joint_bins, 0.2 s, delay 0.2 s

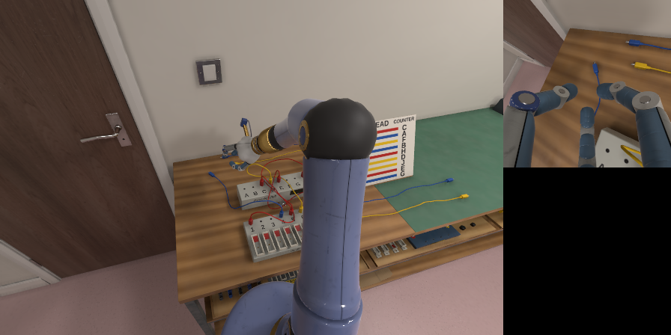R joints 16 25 6 108 71 37 38, 629 41 972, 56 50 -66, -4 -78 -62, 27, tips 0 -21 147, 18 11 147, -18 11 147. Torso joints 480. Base. Head -15 44. Camera 19 129 1509, 70 -19 -69, -26 -97 0

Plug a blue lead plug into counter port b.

126 149 135 120 153 119 140 48 128 128 128 128 128 128 128 128 128 128 128 128 128 128 128
